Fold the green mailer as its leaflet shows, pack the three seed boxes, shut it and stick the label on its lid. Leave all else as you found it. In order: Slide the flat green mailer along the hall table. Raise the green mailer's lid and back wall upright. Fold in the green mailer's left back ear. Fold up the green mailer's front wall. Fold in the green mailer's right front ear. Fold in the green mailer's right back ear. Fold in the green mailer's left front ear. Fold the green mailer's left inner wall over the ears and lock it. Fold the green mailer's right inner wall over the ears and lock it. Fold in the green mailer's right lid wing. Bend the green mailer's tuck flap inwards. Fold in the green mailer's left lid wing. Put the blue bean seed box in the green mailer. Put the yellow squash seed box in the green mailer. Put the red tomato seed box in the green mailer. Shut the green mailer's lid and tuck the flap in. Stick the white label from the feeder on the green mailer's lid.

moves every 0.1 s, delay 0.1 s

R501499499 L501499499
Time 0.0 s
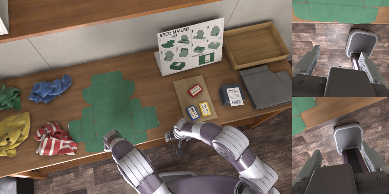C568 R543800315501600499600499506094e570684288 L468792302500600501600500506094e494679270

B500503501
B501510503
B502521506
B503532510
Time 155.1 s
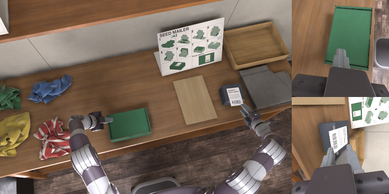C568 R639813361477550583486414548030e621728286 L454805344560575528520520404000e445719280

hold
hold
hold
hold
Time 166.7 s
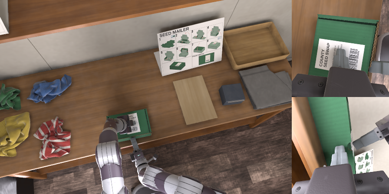C568 R484832323467514593495401513000e510756265 L485822343542586530519524405000e467718285

L506507481
L505507481
L505507481
L505507482
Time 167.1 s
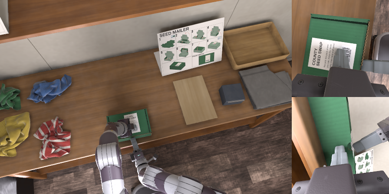C568 R484832323467514593495401513000e510756265 L486823338542586530519523405000e468716283

L504507485
hold
hold
L503506493
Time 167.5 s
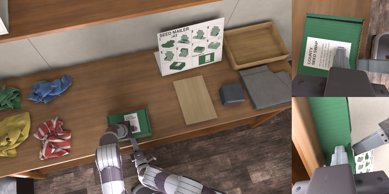C568 R484832323467514593495401513000e510756265 L486823336542586529519523405000e468716282

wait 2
L496483493498500499510
R502497501498500500510 L486463491498500499520
R510485496489500498508 L470456491
R520472490480500496516 L457463487499500500515
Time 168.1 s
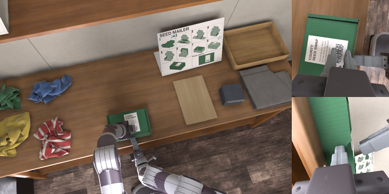C568 R484832324467515593495401514000e510755265 L483816334542586528519522404020e466710278

R531466492479500496500 L450468486
R539466499483500496512 L449470486499500500515
R542467505487500497500 L449471487
R544467508489501498511 L452473488
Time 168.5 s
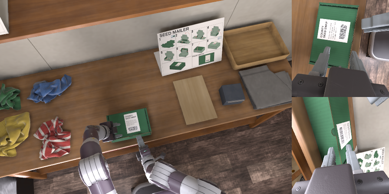C568 R495819321468541586490409540028e520727267 L463802328543586528520521404050e457701269

R544467509490501498500 L469482491
R544466509491501498511
R544466509491501498500
R542469508492501498500
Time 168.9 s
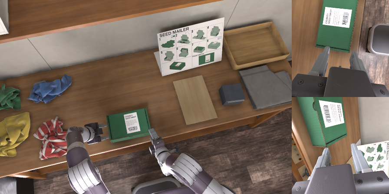C568 R513806325470554578487416553050e540706270 L450795325543586528520521404050e451699265

R527481505495501498500
R511493501
R502499500
R500499500500500500500
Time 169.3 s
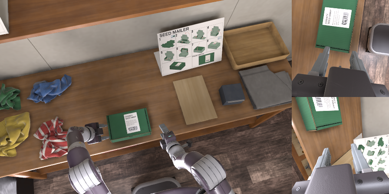C568 R524797327471561574486421560050e552696267 L450795325542586527519521404050e451699265

hold
hold
hold
hold
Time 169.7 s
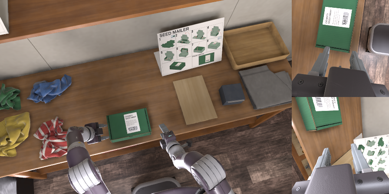C568 R524797327471561574486421560050e552696267 L450795325542586527519521404050e451699265

hold
R500500499
hold
hold
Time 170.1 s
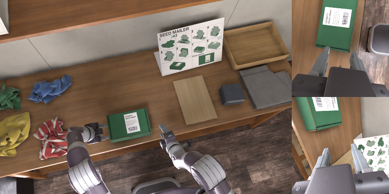C568 R524797327471561574486421560050e552696267 L450795325542586527519521404050e451699265

hold
hold
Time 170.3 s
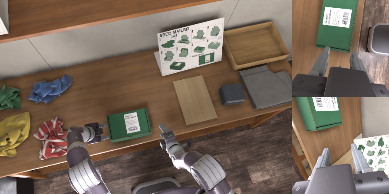C568 R524798327471561574486421560050e552696267 L450795325542586527519521404050e451699265

hold
R501499499
done
